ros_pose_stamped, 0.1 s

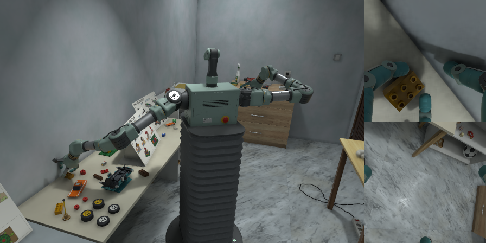R 346 -380 393, 51 30 -81, 70 -69 19, 142, tips 0 -82 147, 71 41 147, -71 41 147. L 99 866 37, 34 46 -82, 49 66 57, 51, tips 0 35 147, 28 -16 147, -29 -17 147. Base. Camera -1353 449 901, 91 -19 -37, -20 -98 2
right_pose: {position: {x: 0.3462, y: -0.3798, z: 0.3933}, orientation: {x: -0.867, y: -0.390, z: -0.309, w: 0.032}}
right_gripper: {position: 0.1421}
right_thumb: {thumb_x: 0.0000, thumb_y: -0.0818, thumb_z: 0.1467}
right_index: {index_x: 0.0707, index_y: 0.0408, index_z: 0.1467}
right_middle: {middle_x: -0.0707, middle_y: 0.0408, middle_z: 0.1467}
left_pose: {position: {x: 0.0988, y: 0.8655, z: 0.0374}, orientation: {x: 0.298, y: 0.906, z: 0.285, w: 0.093}}
left_gripper: {position: 0.0515}
left_thumb: {thumb_x: 0.0000, thumb_y: 0.0354, thumb_z: 0.1470}
left_index: {index_x: 0.0284, index_y: -0.0164, index_z: 0.1469}
left_middle: {middle_x: -0.0286, middle_y: -0.0166, middle_z: 0.1469}
base: {forward: 0.0000, left: 0.0000, turn_left: 0.000}

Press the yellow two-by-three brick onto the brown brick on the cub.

right_pose: {position: {x: 0.3461, y: -0.3799, z: 0.3933}, orientation: {x: -0.867, y: -0.390, z: -0.308, w: 0.032}}
left_pose: {position: {x: 0.0984, y: 0.8651, z: 0.0270}, orientation: {x: 0.298, y: 0.906, z: 0.285, w: 0.093}}
left_gripper: {position: 0.0510}
left_thumb: {thumb_x: 0.0000, thumb_y: 0.0338, thumb_z: 0.1470}
left_index: {index_x: 0.0288, index_y: -0.0165, index_z: 0.1470}
left_middle: {middle_x: -0.0289, middle_y: -0.0167, middle_z: 0.1469}
base: {forward: 0.0001, left: 0.0000, turn_left: 0.000}
